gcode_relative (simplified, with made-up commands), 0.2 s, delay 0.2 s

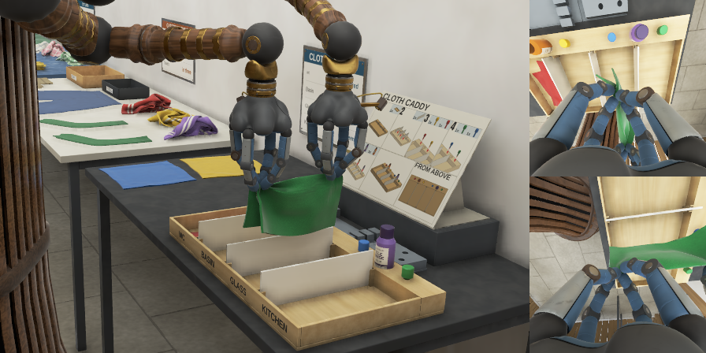R 463 28 1086, 0 0 -100, 93 -38 0, 0, tips 0 -5 176, 20 0 179, 1 13 179, -21 0 179. L 628 124 1087, 0 0 -100, 93 -37 0, 0, tips 0 8 177, 21 0 180, 0 -12 178, -21 1 179. Base. Camera 488 -1395 1521, -1 96 -29, 100 2 3

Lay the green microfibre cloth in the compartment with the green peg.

T1 G91 G1 X4.3 Y2.2 Z-16.5 A-0.1 B0.1 C0.0 S0.5
T2 G91 G1 X4.3 Y2.0 Z-16.8 A0.0 B0.1 C-0.2 S0.0
